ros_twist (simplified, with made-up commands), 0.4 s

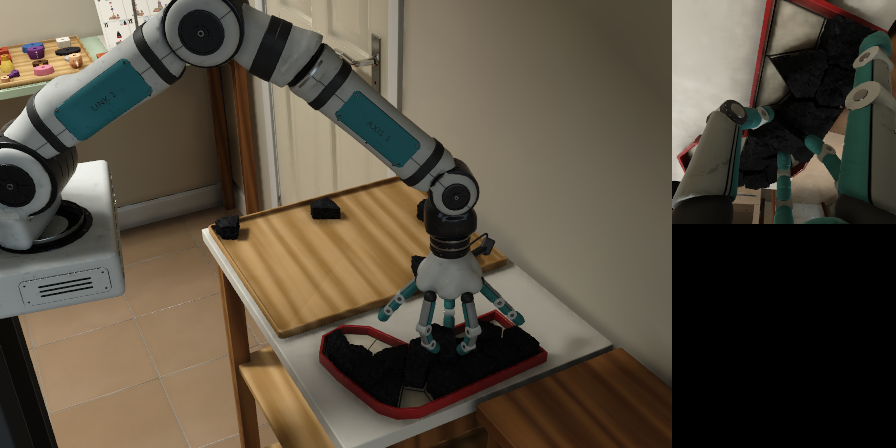R 637 -225 58, -1 -11 -99, -43 -90 11, 53, tips 0 -33 147, 109 -36 133, 21 29 147, -20 28 147, -105 -34 136. Base. Camera 217 -1089 849, 23 82 -52, 96 -29 -3

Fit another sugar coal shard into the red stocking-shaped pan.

twist: {linear: {x: -0.001, y: 0.006, z: -0.014}, angular: {x: -0.11, y: 0.01, z: 0.01}}
gripper: {position: 0.038}
thumb: {thumb_x: 0.000, thumb_y: 0.000, thumb_z: 0.000}
index: {index_x: 0.000, index_y: 0.000, index_z: 0.000}
middle: {middle_x: 0.000, middle_y: 0.000, middle_z: 0.000}
ring: {ring_x: 0.000, ring_y: 0.000, ring_z: 0.000}
little: {little_x: 0.000, little_y: 0.000, little_z: 0.000}
cmd_vel: {linear: {x: 0.000, y: 0.000}, angular: {z: 0.000}}
